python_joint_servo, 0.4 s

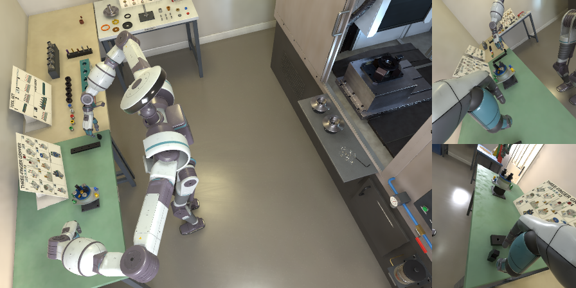R joints 95 86 -121 110 114 -32 -57, 460 -433 67, 0 0 -100, 52 86 0, 16, tips 21 32 153, 23 84 155, 9 54 93. L joints 111 71 -121 107 125 -52 -69, 545 327 212, 3 1 -100, -6 100 1, 19, tips 22 -31 153, 23 -85 155, 9 -55 93. Torso joints 569. Base. Camera -76 993 1805, -11 -52 -84, -96 28 -5
right.servo_j([1.664, 1.496, -2.120, 1.919, 1.981, -0.559, -1.002])
right.gripper.move(0.016)
right.move_thumb(0.021, 0.032, 0.153)
right.move_index(0.023, 0.084, 0.155)
right.move_middle(0.009, 0.054, 0.093)
left.servo_j([1.936, 1.238, -2.104, 1.866, 2.176, -0.911, -1.208])
left.gripper.move(0.019)
left.move_thumb(0.022, -0.031, 0.153)
left.move_index(0.023, -0.085, 0.155)
left.move_middle(0.009, -0.055, 0.093)
torso.move(0.569)
base.move(0.000, 0.000, 0.000)

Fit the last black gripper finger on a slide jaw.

right.servo_j([1.627, 1.483, -2.132, 1.927, 1.969, -0.503, -0.998])
right.gripper.move(0.018)
right.move_thumb(0.022, 0.032, 0.153)
right.move_index(0.022, 0.084, 0.155)
right.move_middle(0.009, 0.054, 0.092)
left.move_index(0.022, -0.085, 0.154)
